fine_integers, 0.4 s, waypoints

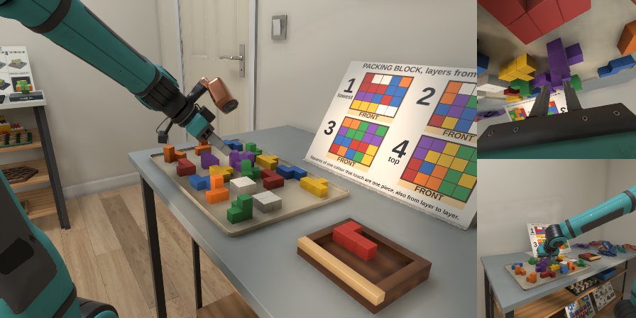R 520 93 59, 61 -36 -71, 51 86 0, 28. Camera -19 -463 321, 68 64 -35, 68 -73 0
52041,9308,5883,6227,22956,-2571,2750

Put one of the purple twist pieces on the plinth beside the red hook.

53614,8409,4126,6218,22936,-2566,2750
